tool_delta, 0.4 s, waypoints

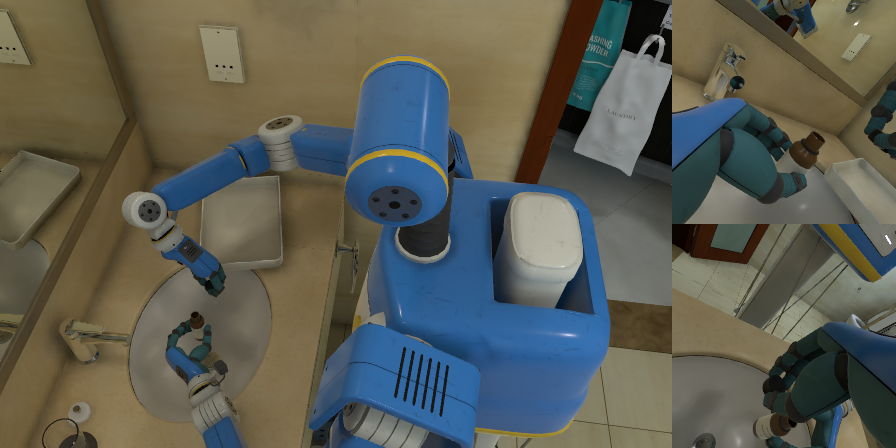R -271 1108 737, 1 100 0, 85 -1 -53, 14, tips 16 31 124, 25 61 126, 6 59 125. L -305 1194 680, 16 23 96, 99 1 -17, 24, tips 15 -26 124, 21 -64 125, 4 -65 125. Base. Camera 1274, 0 78 63, 100 0 0

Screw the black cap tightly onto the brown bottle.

R443501503501499454486t503521493i497485495m500493497 L500500499500500500485t503473491i499520493m500511496 B500500500
